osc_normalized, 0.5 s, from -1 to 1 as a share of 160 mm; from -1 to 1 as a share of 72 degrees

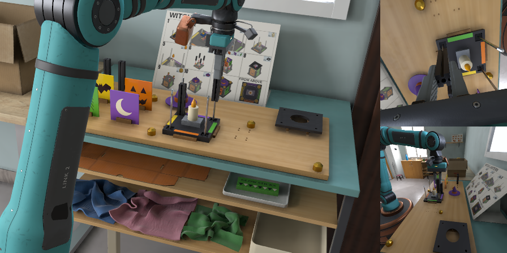R 768 -151 185, -1 1 -100, -100 -6 1, 19. Camera -422 -457 607, 86 27 -44, 33 -94 7

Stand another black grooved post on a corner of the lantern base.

[0.000, -0.002, -0.046, -0.002, -0.004, -0.007, 0.99]
